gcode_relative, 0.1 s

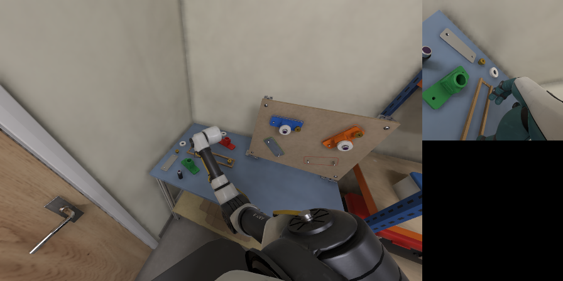R 580 -283 956, 10 -29 -95, 92 40 -2, 62, tips 15 8 124, 24 85 125, 6 85 125, -10 40 66, -22 39 59. Base. Head -30 42. Camera 66 -45 1544, 64 -37 -67, -50 -87 0

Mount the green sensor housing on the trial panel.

M100 (base) 0.0 0.5 2.1
